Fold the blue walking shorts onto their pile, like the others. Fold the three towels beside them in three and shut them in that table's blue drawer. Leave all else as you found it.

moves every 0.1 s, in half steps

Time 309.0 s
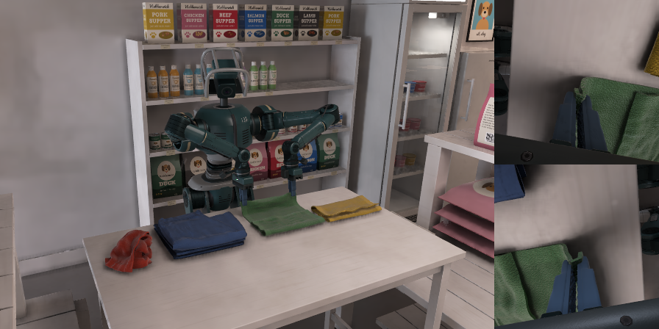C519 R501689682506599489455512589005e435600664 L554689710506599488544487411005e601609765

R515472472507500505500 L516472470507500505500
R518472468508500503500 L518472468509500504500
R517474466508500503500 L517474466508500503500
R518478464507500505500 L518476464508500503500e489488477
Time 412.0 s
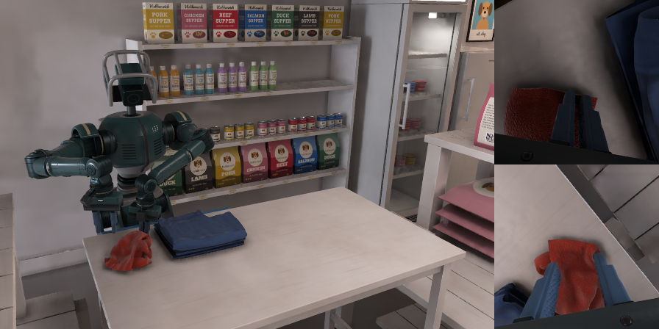C519 R391661566500600500400500502039e327619605 L404697626490599501598510484006e457619679

L500474500500502497500
L500476500501504496527
L500480500499504494500
L497484500499502494516
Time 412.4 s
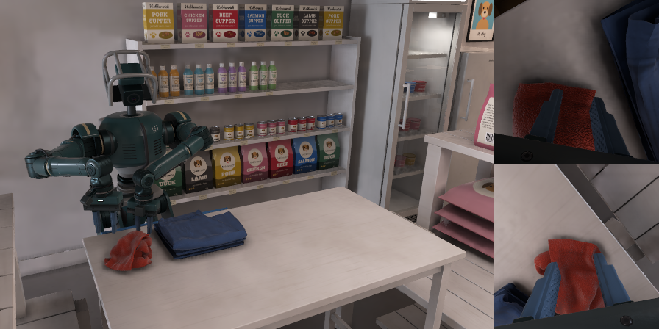C519 R391661566500600500400500502039e327619605 L404693626493600501598507482037e456616679

L497488500500502497500
L498494499500502497500
hold
L500500500
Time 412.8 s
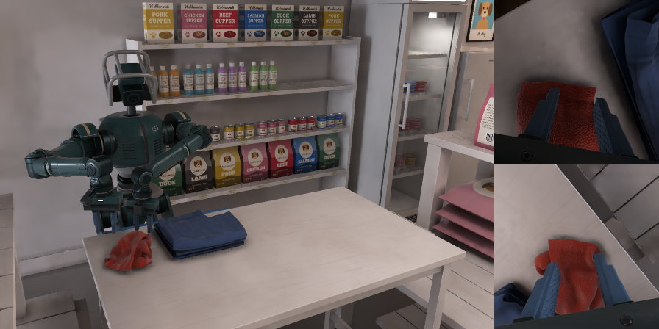C519 R391661566500600500400500502039e327619605 L404691626495600501598505481040e455614679

hold
hold
L498504499500498500500
L496508495500494497500
L495514494499490494500
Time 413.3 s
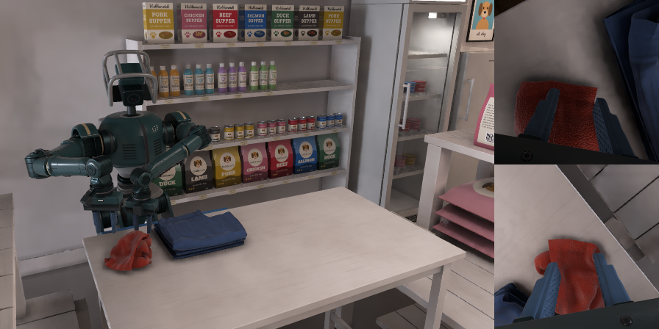C519 R391661566500600500400500502039e327619605 L404692626496600501599504484040e454615678

L495518494499486494500
L496522495499488494500
L498522496498490496500
L498522499
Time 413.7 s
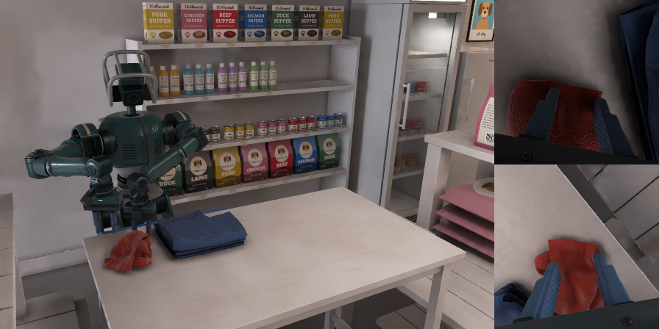C519 R391661566500600500400500502039e327619605 L403697625500600499600500492040e451616677

L500522500501498498500
L500520500
L500514500
hold
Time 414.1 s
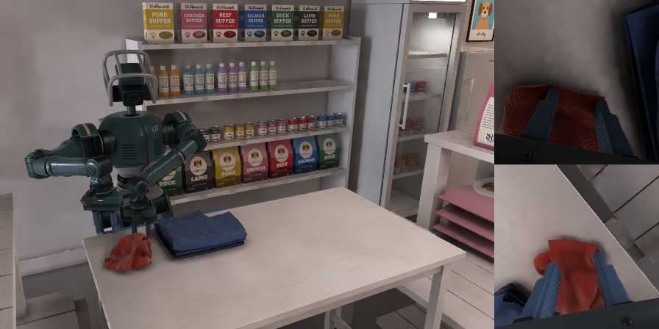C519 R391661566500600500400500502039e327619605 L403700625500600500600500492040e450618676

hold
L500504500
hold
L500504500500500500496
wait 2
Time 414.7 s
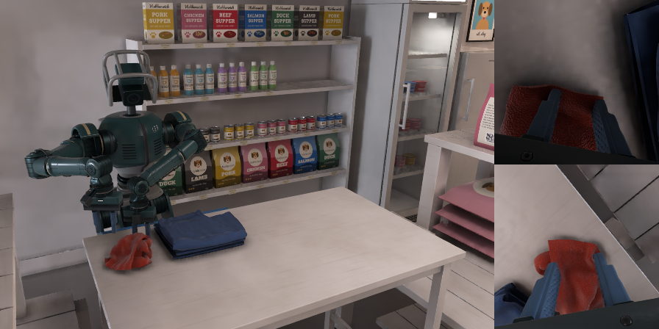C519 R390661566500600500400500502039e327619605 L403700625500600500600500492036e450618676

hold
L502502501500500500496
hold
hold
